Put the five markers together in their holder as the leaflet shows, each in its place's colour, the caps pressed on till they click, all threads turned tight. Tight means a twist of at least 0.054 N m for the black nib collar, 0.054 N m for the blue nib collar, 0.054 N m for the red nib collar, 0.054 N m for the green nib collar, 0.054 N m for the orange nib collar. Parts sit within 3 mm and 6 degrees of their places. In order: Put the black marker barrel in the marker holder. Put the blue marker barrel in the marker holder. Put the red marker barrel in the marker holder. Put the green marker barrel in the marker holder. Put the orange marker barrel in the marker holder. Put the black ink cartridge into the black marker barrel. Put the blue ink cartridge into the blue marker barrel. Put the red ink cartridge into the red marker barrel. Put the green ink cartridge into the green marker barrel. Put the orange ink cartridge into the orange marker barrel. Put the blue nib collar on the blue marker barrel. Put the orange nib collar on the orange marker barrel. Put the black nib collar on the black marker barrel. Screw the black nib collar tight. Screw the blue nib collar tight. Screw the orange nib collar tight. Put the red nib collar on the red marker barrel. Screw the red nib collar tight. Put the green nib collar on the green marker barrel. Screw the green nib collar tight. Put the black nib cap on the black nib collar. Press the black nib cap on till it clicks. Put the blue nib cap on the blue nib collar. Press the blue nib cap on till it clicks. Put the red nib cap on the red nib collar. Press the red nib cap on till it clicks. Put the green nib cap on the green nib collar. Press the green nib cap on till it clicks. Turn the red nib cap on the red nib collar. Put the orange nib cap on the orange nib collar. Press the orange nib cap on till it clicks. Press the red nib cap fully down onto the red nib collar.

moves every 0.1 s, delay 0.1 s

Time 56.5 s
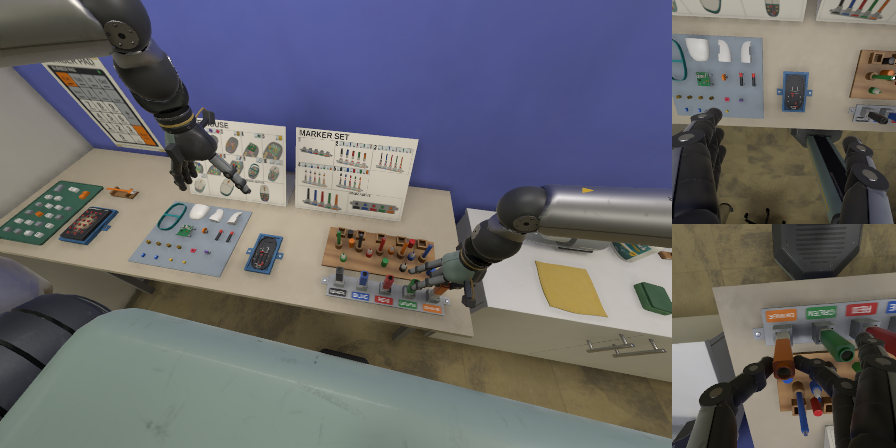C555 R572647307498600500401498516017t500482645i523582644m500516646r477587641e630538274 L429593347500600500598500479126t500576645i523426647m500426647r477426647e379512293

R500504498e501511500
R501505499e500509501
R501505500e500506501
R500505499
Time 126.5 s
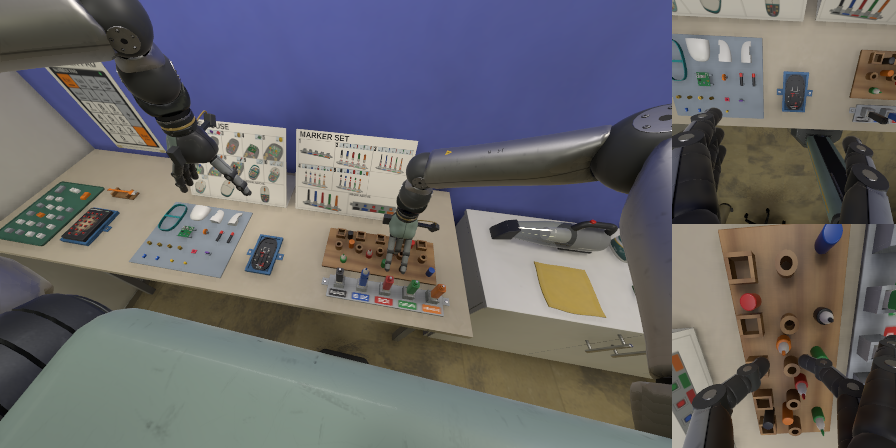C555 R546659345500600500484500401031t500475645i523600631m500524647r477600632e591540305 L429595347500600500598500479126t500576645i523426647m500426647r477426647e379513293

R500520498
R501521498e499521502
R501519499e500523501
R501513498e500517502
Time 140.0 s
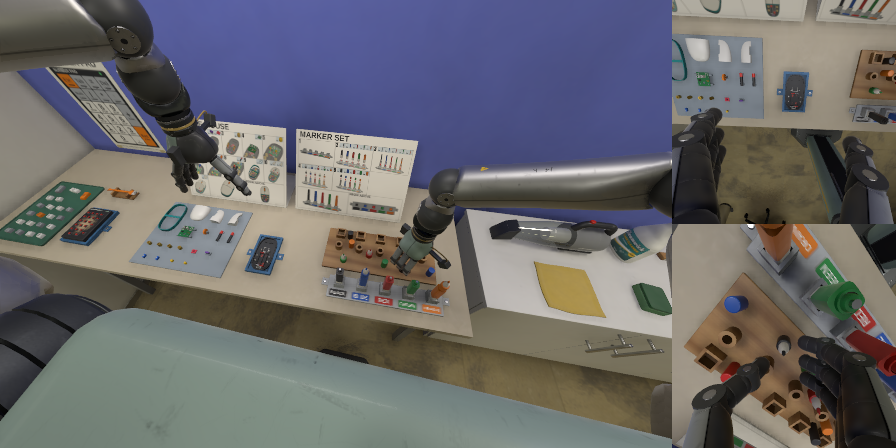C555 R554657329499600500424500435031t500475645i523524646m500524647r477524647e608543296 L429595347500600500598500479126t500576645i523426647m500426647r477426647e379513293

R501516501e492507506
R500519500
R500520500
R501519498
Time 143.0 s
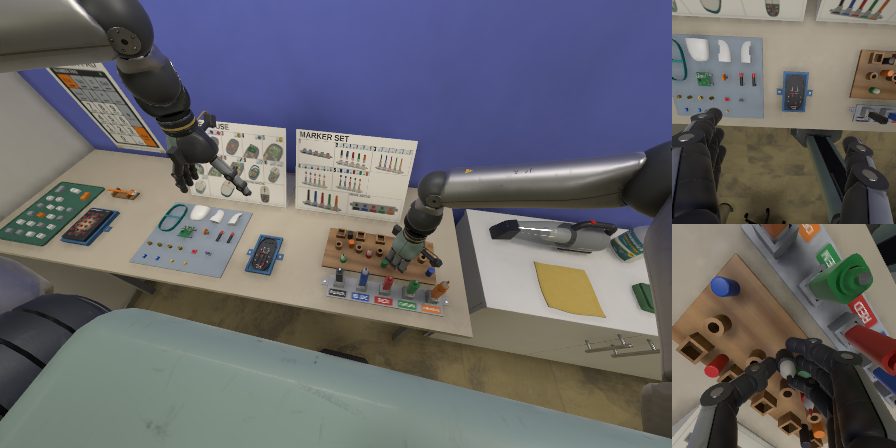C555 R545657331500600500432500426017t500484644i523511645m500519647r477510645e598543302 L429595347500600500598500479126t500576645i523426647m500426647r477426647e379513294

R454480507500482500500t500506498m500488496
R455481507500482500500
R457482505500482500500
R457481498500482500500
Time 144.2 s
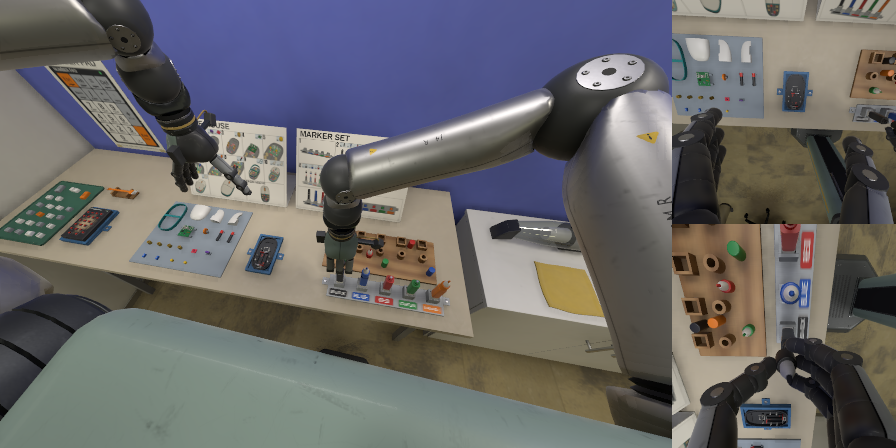C555 R502639319500600500492500400017t500484644i523511645m500519647r477510645e566531309 L429594347500600500598500479126t500576645i523426647m500426647r477426647e380513294

hold
hold
hold
R501500498497500501500
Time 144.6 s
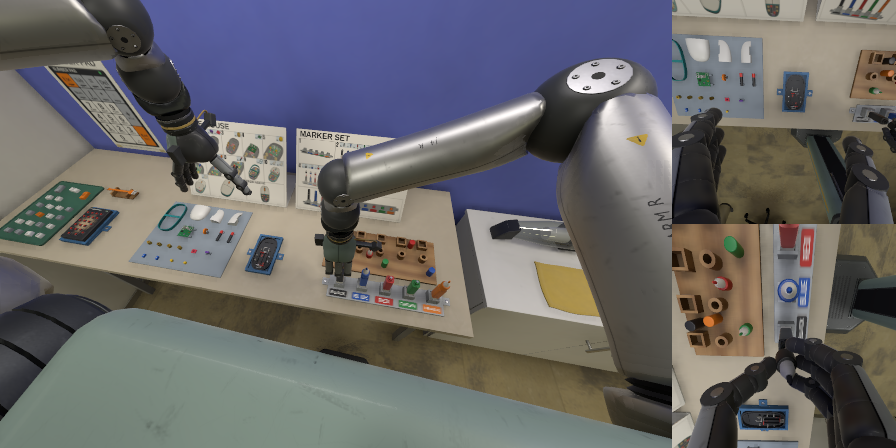C555 R501640318500600500493500400017t500484644i523511645m500519647r477510645e565531309 L429594347500600500598500479126t500576645i523426647m500426647r477426647e380513293

R502502499491500502500
R503503500491500502500
R502504500495500501500
R501505499
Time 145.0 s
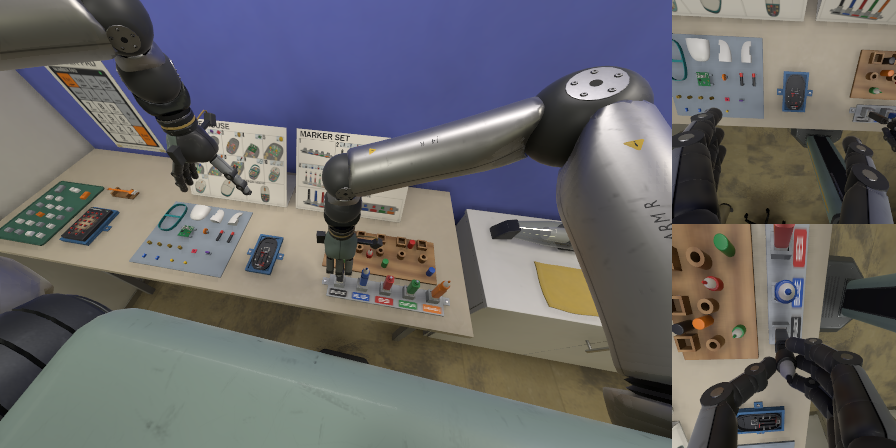C555 R502641318498600491493491401017t500484644i523511645m500519647r477510645e567533310 L429594347500600500598500479126t500576645i523426647m500426647r477426647e380513294

R500505498
R500504498
R501504499m500487495r500499500
R501504499
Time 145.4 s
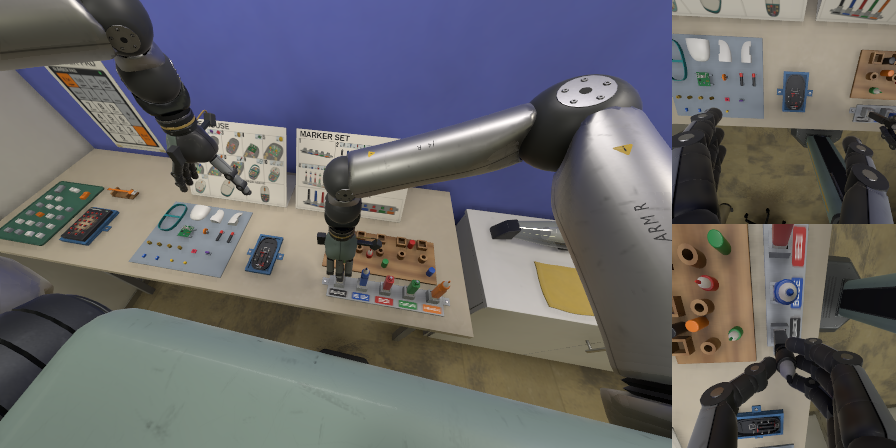C555 R502644318498599490493490401017t500484644i523511645m500519647r477510645e567535310 L429594347500600500598500479126t500576645i523426647m500426647r477426647e380513293

R501505499
R501505499
R501505499
R501503498
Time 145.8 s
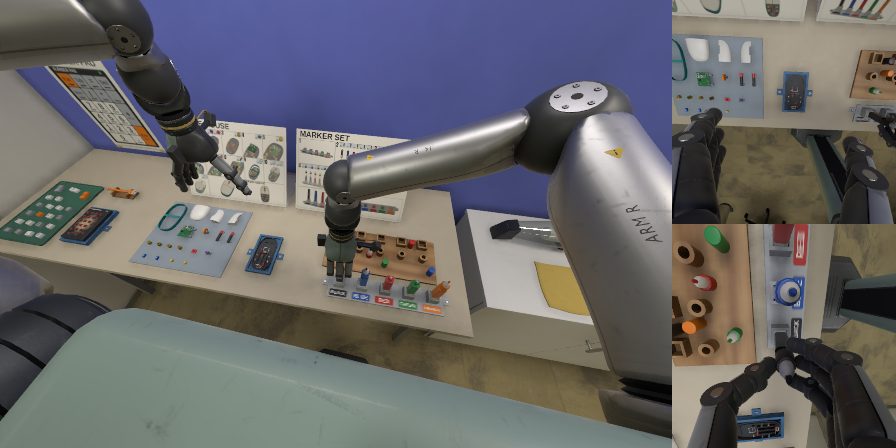C555 R502646318498599490493490401017t500484644i523511645m500518647r477509645e566537310 L429594347500600500598500479126t500576645i523426647m500426647r477426647e380513293

R501499499
R501499499
hold
hold
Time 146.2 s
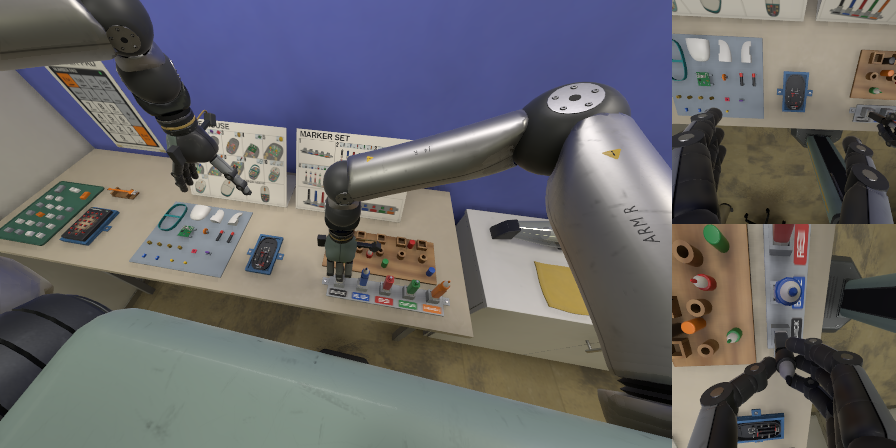C555 R502646318498599490493490401017t500484644i523511645m500518647r477509645e566537310 L429594347500600500598500479126t500576645i523426647m500426647r477426647e380513294

hold
hold
R501500499500501500500
R501500499500508500500t500508498i500499500m500486495
R502500498500515500500i500498500r500499500
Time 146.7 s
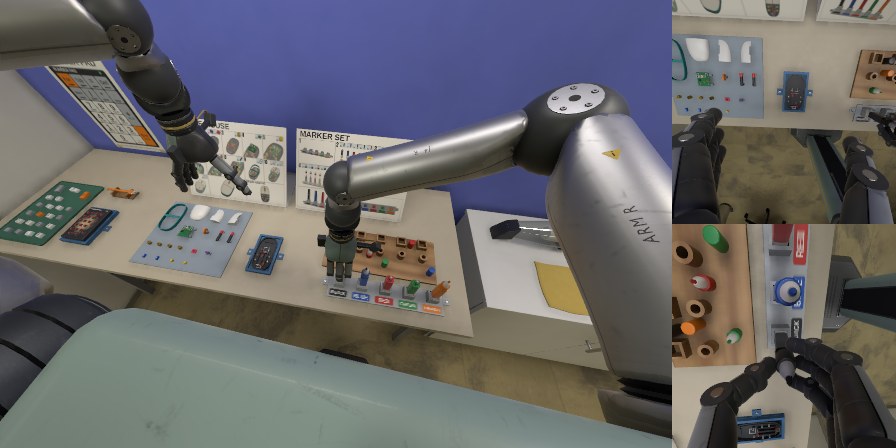C555 R502646318498599490492490401017t500484644i523511645m500518647r477509645e566537310 L429594347500600500598500479126t500576645i523426647m500426647r477426647e380513294

R502500498500518500500
R501500498501518499500
R501500498506517497500
R500499497509517495500
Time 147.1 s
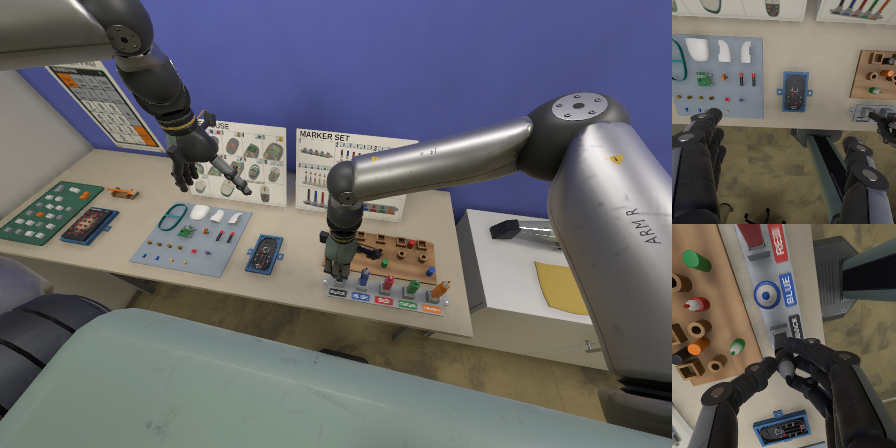C555 R502646318497600492466492406017t500484644i523509645m500518647r477509645e569539310 L429594347500600500598500479126t500576645i523426647m500426647r477426647e380513293

R500499497507528496500
R501500497503541499500t500509497i500499500m500485495r500499500
R502500498501547500500e505512501
R502500498501548500500e499502500
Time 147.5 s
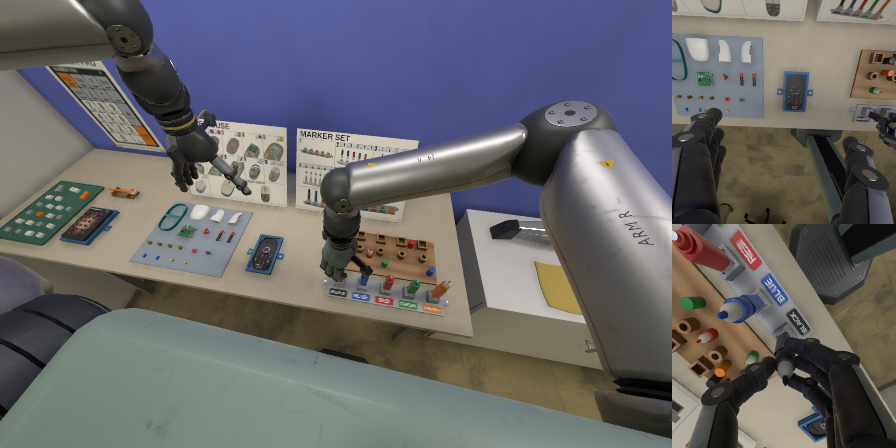C555 R502646318500600500426500432017t500483645i523509645m500518647r477508645e569542311 L429594347500600500598500479126t500576645i523426647m500426647r477426647e380513294

R502500498501548500500e498498500
R501500497501547500500
R501500497500548500500e498500500
R501500498500549500500e497499500
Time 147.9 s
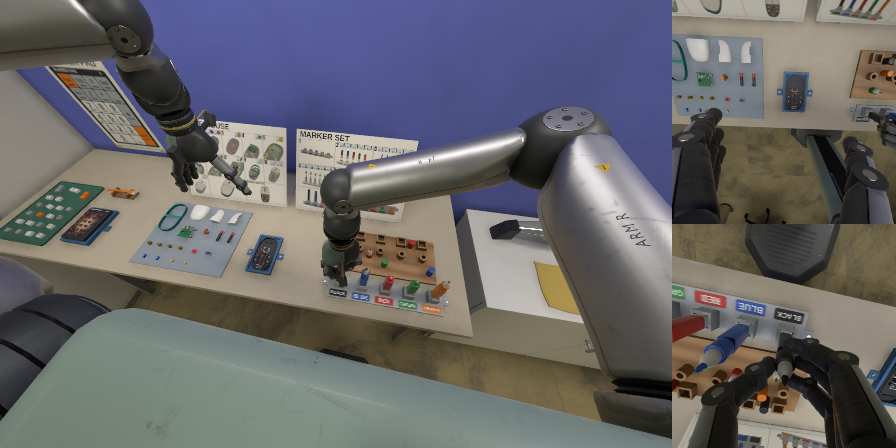C555 R502647317500600500400500496017t500483645i523508645m500518646r477508645e569544311 L429594347500600500598500479126t500576645i523426647m500426647r477426647e380513294

R501500498501549500500e497497500
R501500497501547500500e498499500
R501500497501547500500
R500500497500544501500t500508498m500489497e501510500
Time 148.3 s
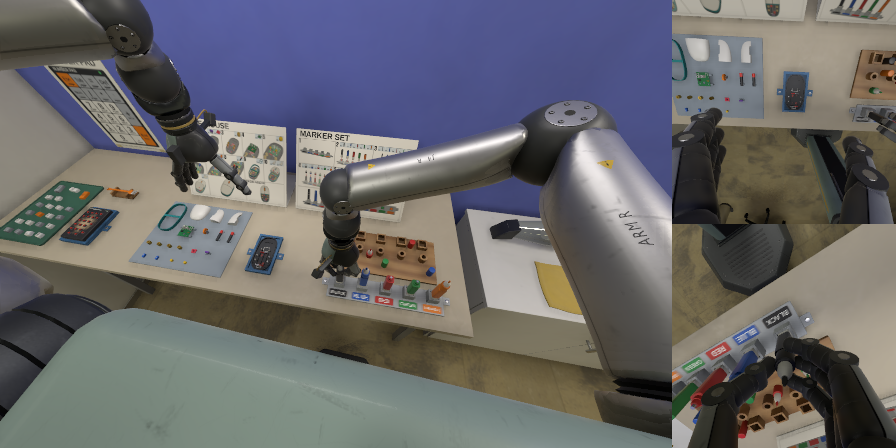C555 R502646317501600500423500563017t500483645i523508645m500518646r477508645e568542311 L429594347500600500598500479126t500576645i523426647m500426647r477426647e380513293

R500500498500529501500t500503499m500496499
R500500498500511500500t500499500m500501500
Ri500501500r500501500
Rt500499500i500502500r500502500
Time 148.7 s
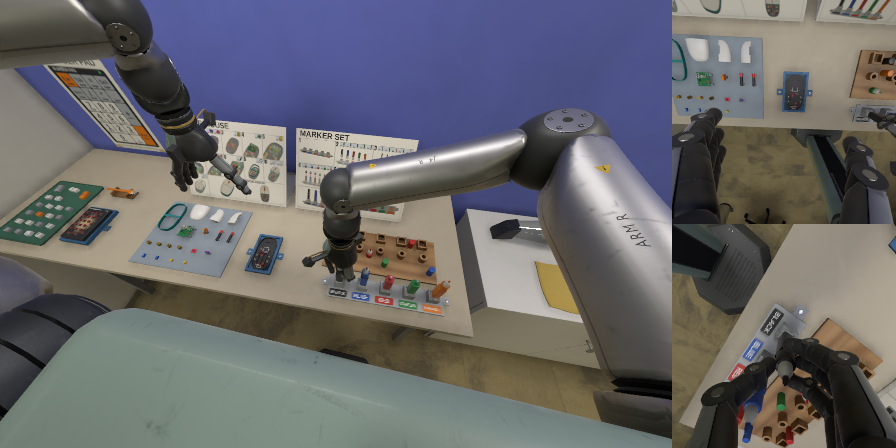C555 R502646316500600500449500586020t500482645i523508645m500520647r477508645e569544311 L429594347500600500598500479126t500576645i523426647m500426647r477426647e380513293

R501500499t500499500m500500499
Rt500497500i500504500m500502500r500504500
Rt500493500i500509501m500506500r500509501
Ri500510501r500511501
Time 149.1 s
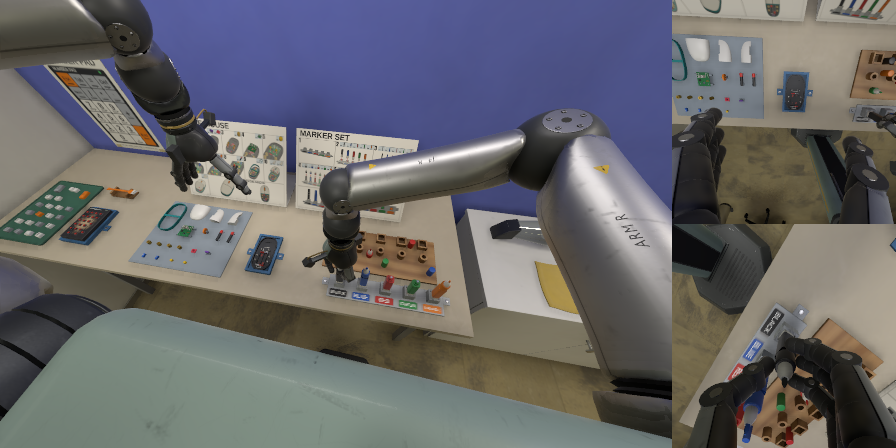C555 R502646316501600500449500586025t500479645i523513645m500522647r477512645e569544311 L429594347500600500598500479126t500576645i523426647m500426647r477426647e380513293

Rt500497500i500508502m500503500
Ri500505501m500499500r500505501
Rm500497500r500503501
hold
hold
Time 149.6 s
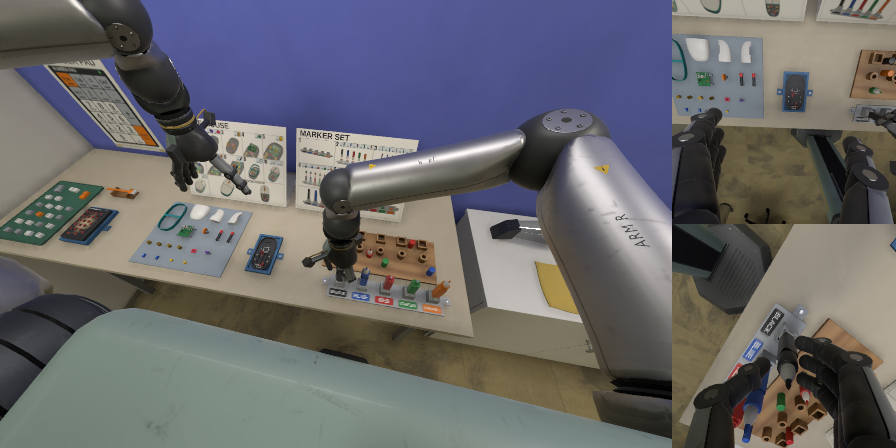C555 R502646316501600500449500586030t500476645i523521646m500523647r477521646e569544311 L429594347500600500598500479126t500576645i523426647m500426647r477426647e380513293

R501499499500478500500
R502499499500456500500
R502499500500447500500e495485499
R502499500500447500500
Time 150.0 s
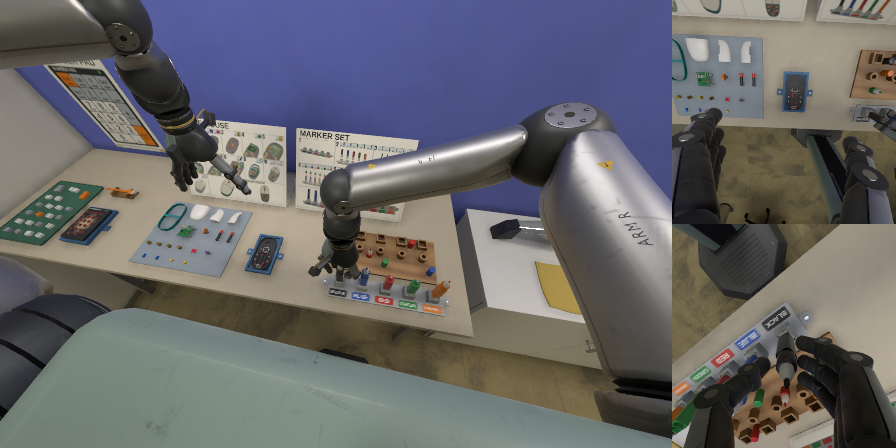C555 R502646317501600500413500549029t500476645i523521646m500522647r477522647e568540310 L429594347500600500598500479126t500576645i523426647m500426647r477426647e380513293

R501499500499447500500
R501499500499446500500e494486499
R501499500500448500500
R500499500500447500500e490484498
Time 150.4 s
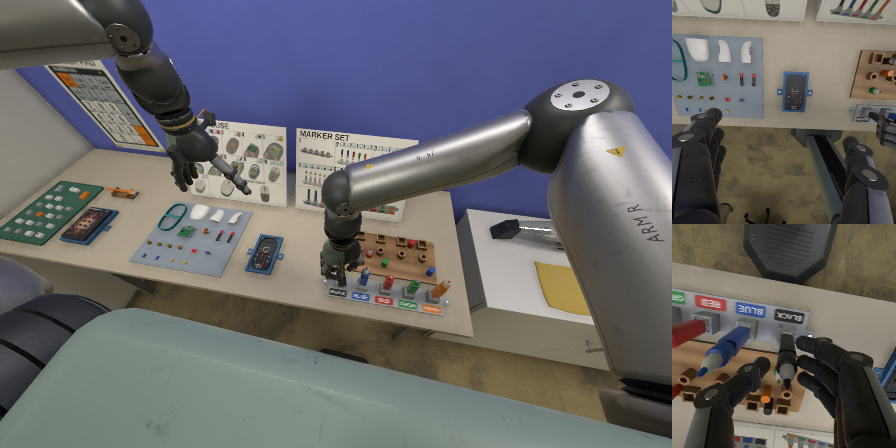C555 R503647317500600500404500472029t500476645i523521646m500522647r477522647e565535310 L429594347500600500598500479126t500576645i523426647m500426647r477426647e380513293

R500499500499447500500
R500499500499446500500
R500499500500448500500e490486497
R500499499500447500500
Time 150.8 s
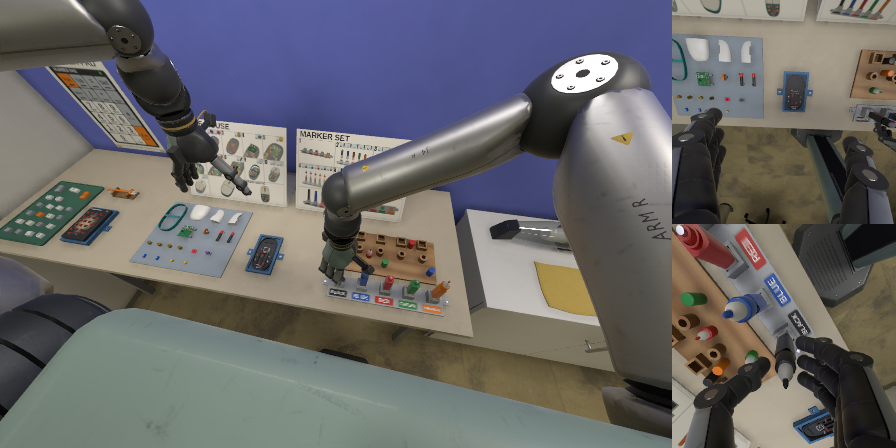C555 R503647318500600500444500417029t500476645i523521646m500522647r477522647e563530309 L429595347500600500598500479126t500576645i523426647m500426647r477426647e380513293

R500499499500446500500e485483495
R500499499500447500500
R500499499500448500500e494495498
R500499499500446500500e499501500
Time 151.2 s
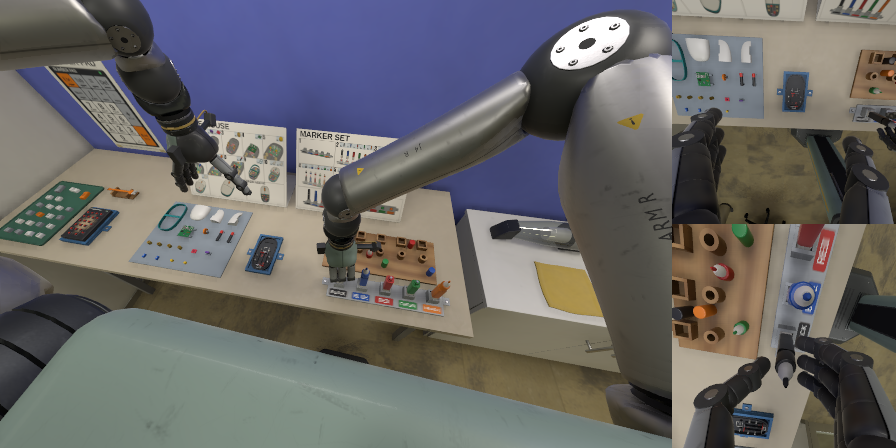C555 R502646318500600500520500402029t500476645i523521646m500522647r477522647e557523307 L429594347500600500598500479126t500576645i523426647m500426647r477426647e380513294

R501500499499446500500e500503501
R501499498500447499500e497500500
R500499498500447500500e498501500
R500499498500446500500e501503501
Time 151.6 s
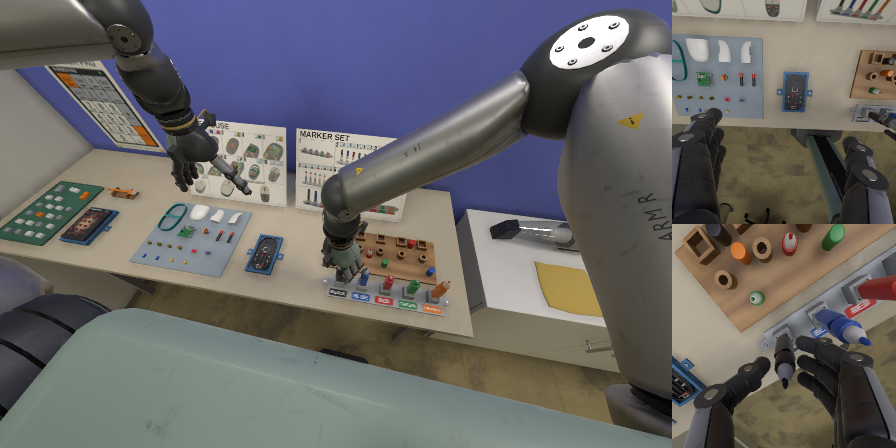C555 R502646317500600500584500446029t500476645i523521646m500522647r477522647e556522307 L429594347500600500598500479126t500576645i523426647m500426647r477426647e380513293

R500499498500447500500e501502501
R501500498500447500500e498500500
R501500498500446500500e497498499
R501499498500446499500e501503501
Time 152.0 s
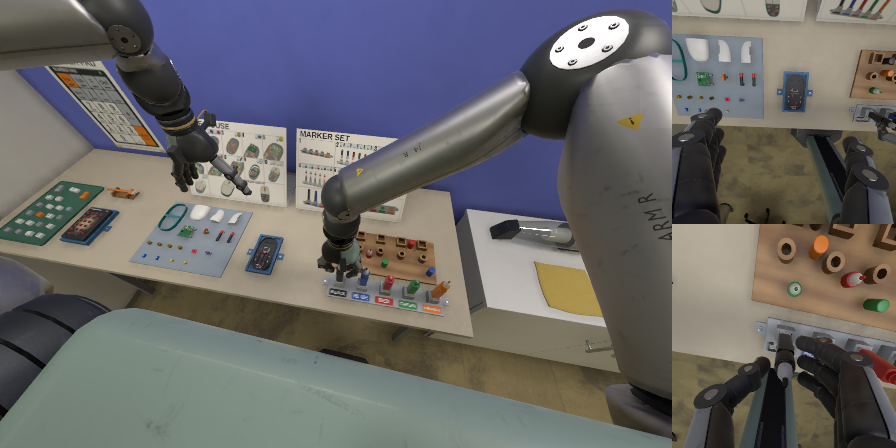C555 R502647317500600500595500532029t500476645i523521646m500522647r477522647e556522307 L429594347500600500598500479126t500576645i523426647m500426647r477426647e380513293

R501499499500447499500
R501499499499451500500e501502501
R501499499500468500500
Re504506502
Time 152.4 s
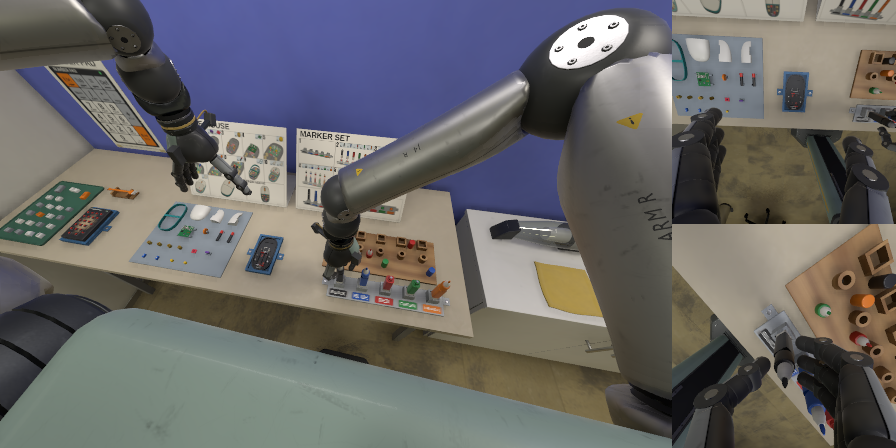C555 R502647317500600500557500582029t500476645i523521646m500522647r477522647e557522307 L429594347500600500598500479126t500576645i523426647m500426647r477426647e380513294

hold
Rt500503499i500499500m500498500r500498500
R501499499500500500500t500506499i500496500m500495500r500495500
Rt500506500m500495500
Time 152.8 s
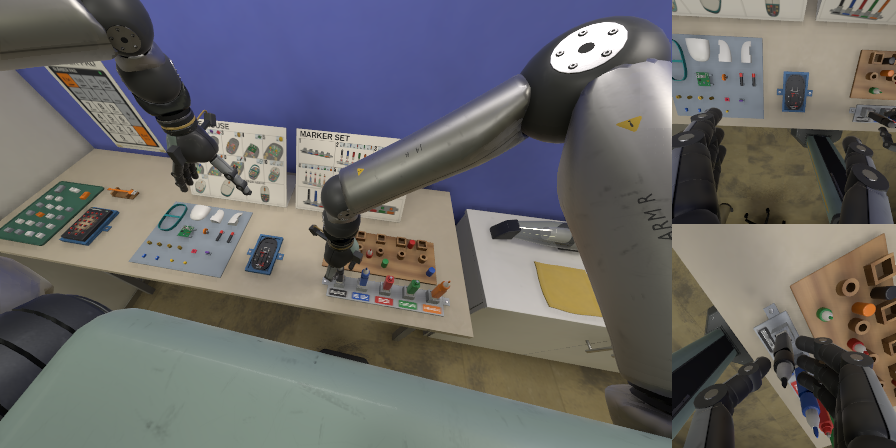C555 R502647317500600500554500584025t500478645i523520646m500520647r477520647e558524307 L429594347500600500598500479126t500576645i523426647m500426647r477426647e380513293

Ri500496500m500495500r500495500
Rt500505500i500496500m500495500r500495500
Rt500499500i500496500m500500499r500495500
Ri500496500m500500499r500495500
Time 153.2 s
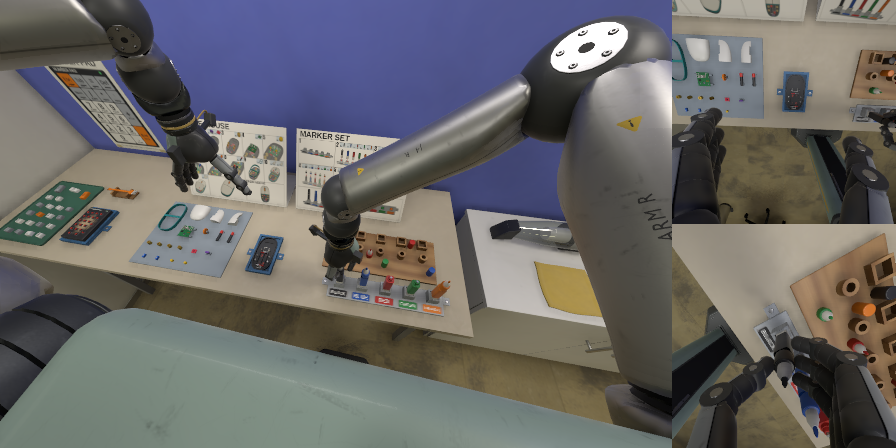C555 R502647317500600500554500584020t500481645i523515646m500518647r477514647e558524307 L429594347500600500598500479126t500576645i523426647m500426647r477426647e380513294

Ri500496500r500495500
Ri500496500r500495500
Ri500496500r500495500
Ri500496500r500495500
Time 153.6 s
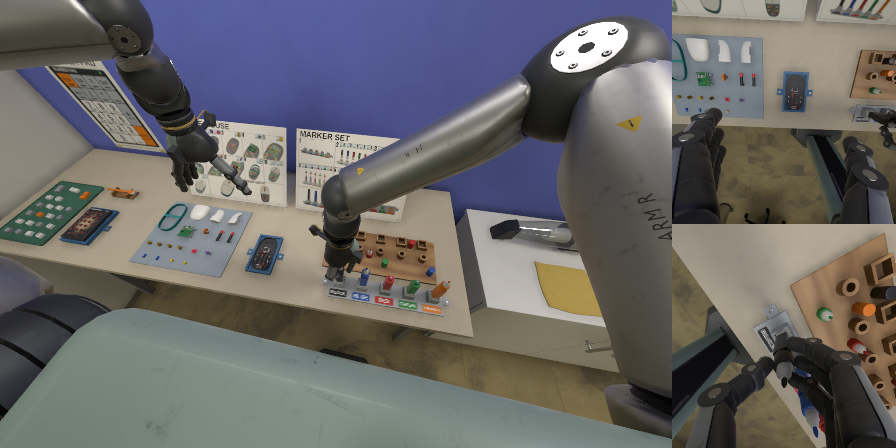C555 R502647317500600500554500584021t500479645i523511646m500519646r477508647e558524307 L429594347500600500598500479126t500576645i523426647m500426647r477426647e380513293

Ri500495500r500496500
Ri500495500
Rt500501500i500498500r500499500
Rt500506498i500499499m500497499r500497499
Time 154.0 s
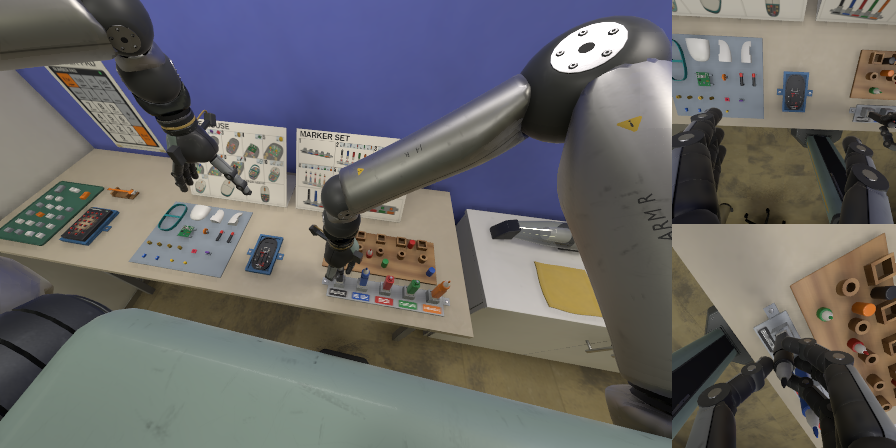C555 R502647317500600500554500584021t500479645i523506647m500519646r477505647e558524307 L429594347500600500598500479126t500576645i523426647m500426647r477426647e380513293

Rt500511496i500497498m500495499r500495498
R501499499500504500500t500514495i500496498m500493498r500494497
R501499499500522500500t500511496m500492498
R501499499500542500500i500497499m500489497r500497499
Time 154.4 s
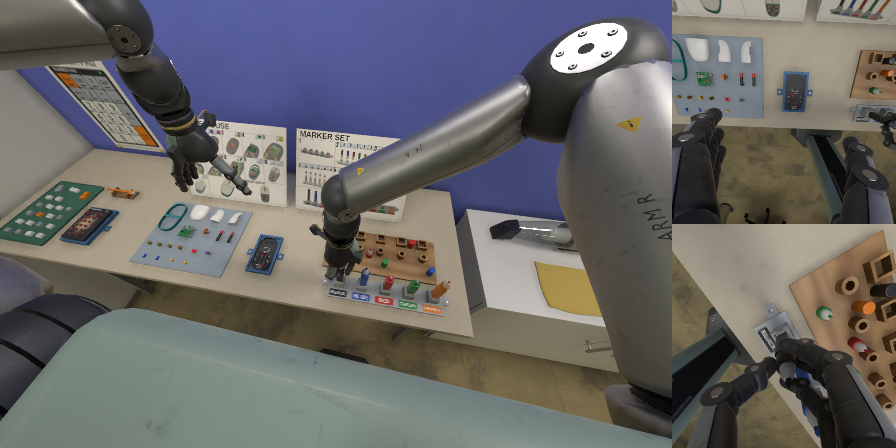C555 R502647317500600500559500581018t500485644i523503645m500520647r477500645e558524307 L429594347500600500598500479126t500576645i523426647m500426647r477426647e380513293

R501500498500552500500t500508497m500488496
R501500498501554501500
R501499499501552501500m500487496r500499500e509515503
R501499498500554500500
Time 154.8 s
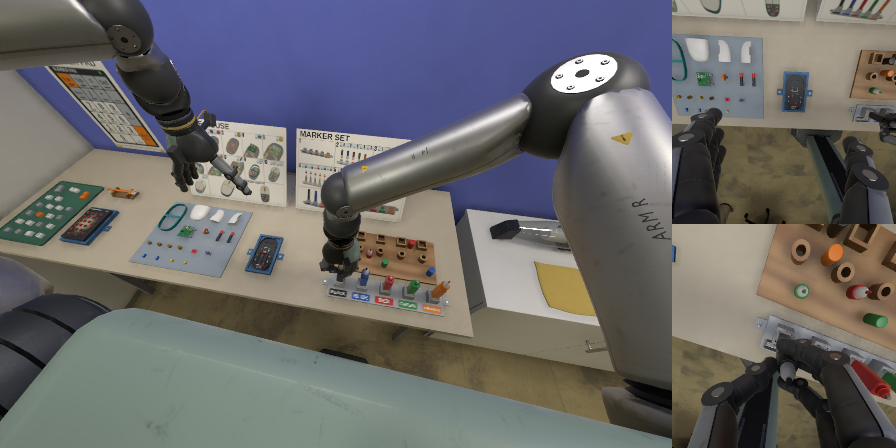C555 R502647317500600500598500518017t500485644i523501644m500520647r477498644e562530309 L429594347500600500598500479126t500576645i523426647m500426647r477426647e380513293

R501500499500553500500
R500500499501553500500
R501500499501554500500
R501500499501554500500e506514502
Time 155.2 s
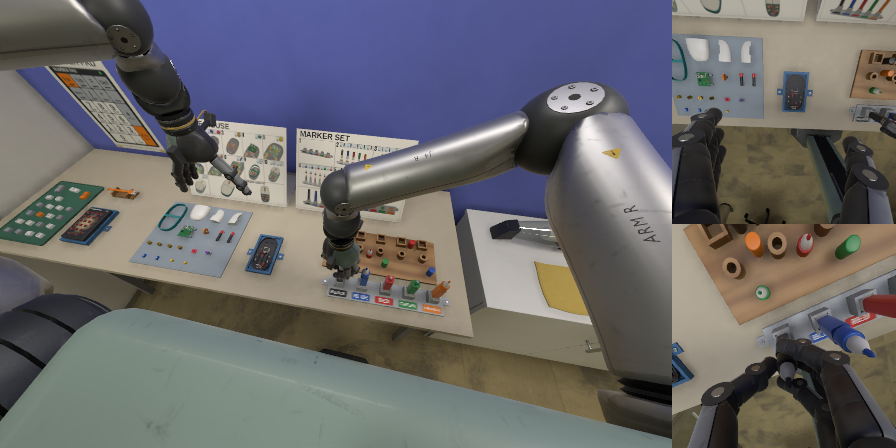C555 R502647317500600500582500442017t500485644i523501644m500520647r477497644e566537310 L429594347500600500598500479126t500576645i523426647m500426647r477426647e380513293

R501500498501553500500
R501500498501553500500
R501500499500553500500e501507500
R501499499501553501500e501499500
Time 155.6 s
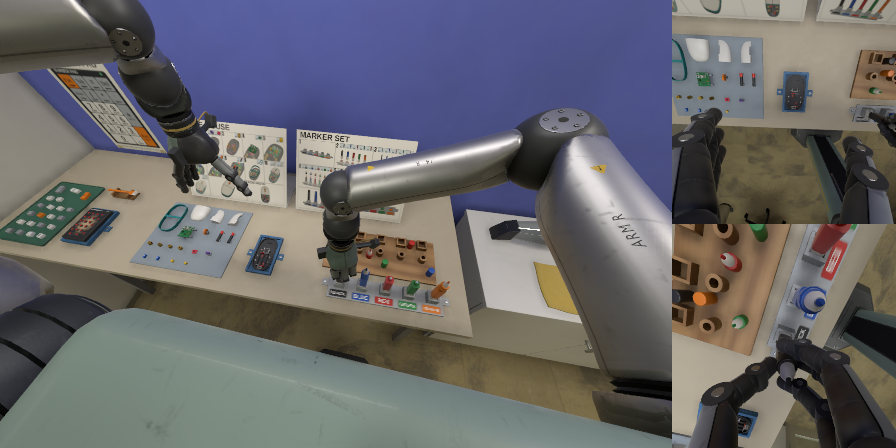C555 R502647317500600500516500401017t500485644i523501644m500520647r477497644e568544311 L429595347500600500598500479126t500576645i523426647m500426647r477426647e380513294

R501499499501553500500e500502500
R501500499501554500500e498500500
R501501498501553500500e499503500
R501499499501553500500e498498500
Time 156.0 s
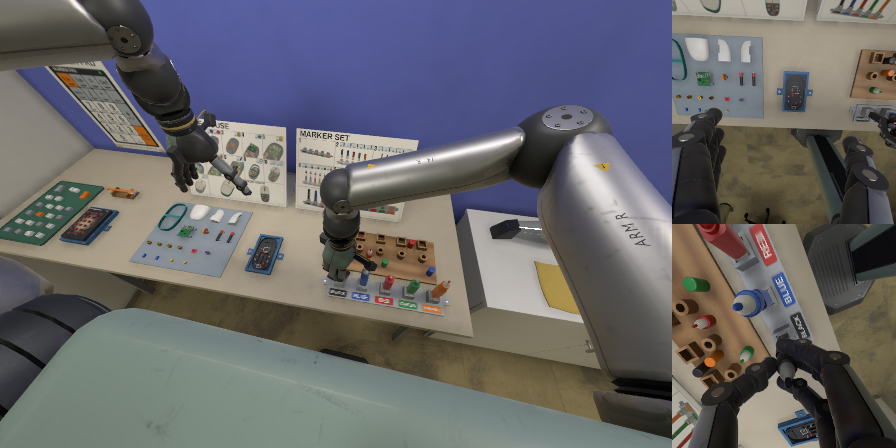C555 R502646317500600500433501426017t500485644i523501644m500520647r477497644e568543311 L429594347500600500598500479126t500576645i523426647m500426647r477426647e380513293

R501499499500553501500e501499500
R501499499501553501500e500499500
R501500499501554500500e498500500
R501500498501554500500e497503500
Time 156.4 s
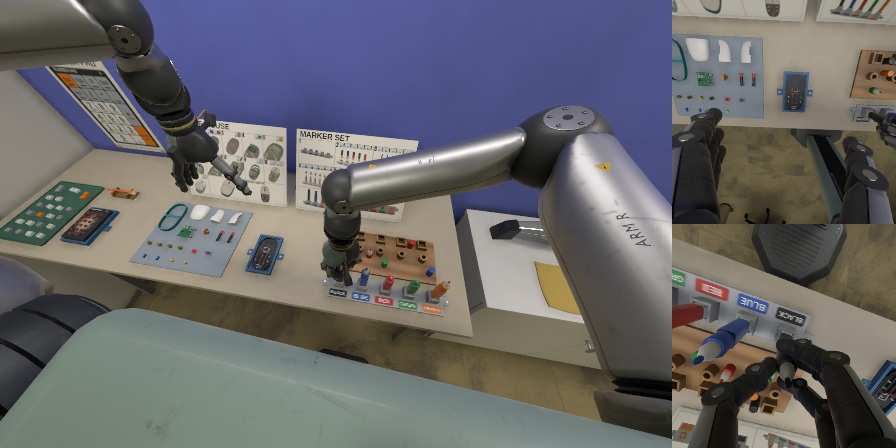C555 R502647317500600500401500486017t500485644i523501644m500520647r477497644e569543311 L429594347500600500598500479126t500576645i523426647m500426647r477426647e380513293

R501499498500553500500e498499500
R501499499500554500500
R501500499501554500500e498502500
R501500498501550500500t500506498m500490497e498499500
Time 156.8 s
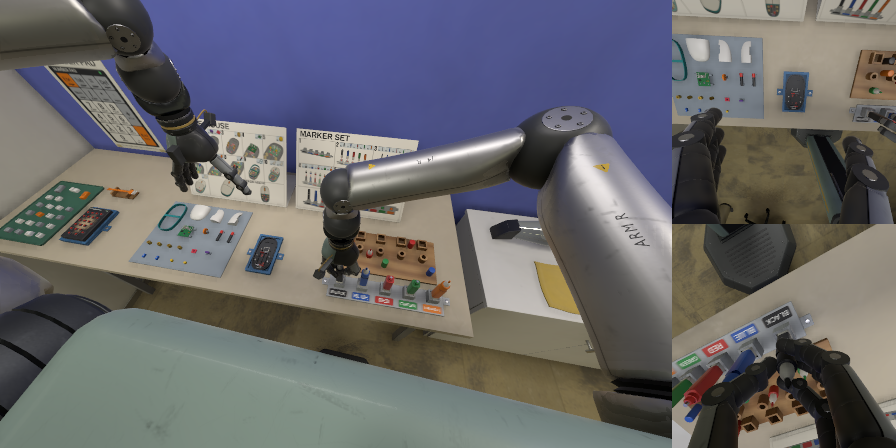C555 R502647317500600500420500561017t500485644i523501644m500520647r477497644e569543311 L429594347500600500598500479126t500576645i523426647m500426647r477426647e380513293

R501499498500531500500t500502499m500497499
R501499499500511500500t500499500m500501500
Ri500501500r500501500
Rt500499500i500502500m500501500r500502500
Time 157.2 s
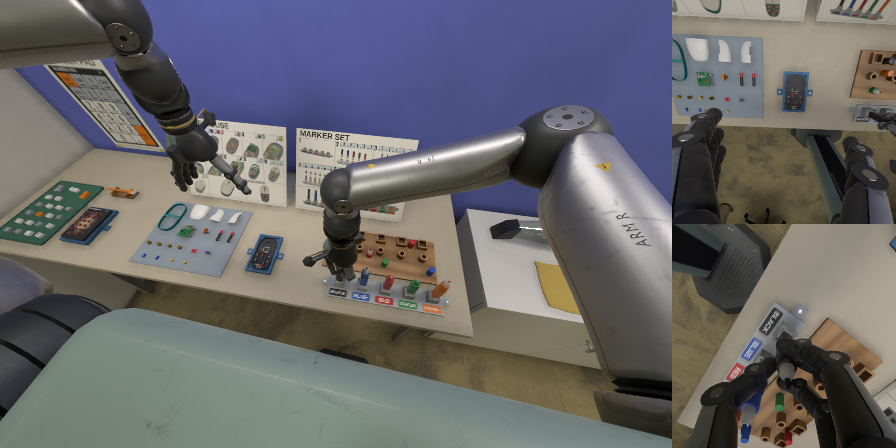C555 R502647317500600500449500586020t500483644i523501644m500521647r477497644e569543311 L429594347500600500598500479126t500576645i523426647m500426647r477426647e380513293

Rt500499500
Rt500497500i500504500m500503500r500504500
Rt500493500i500510501m500506500r500510501
Rt500492500i500516502m500506500r500515502
Rt500494500i500515502m500503499r500516502
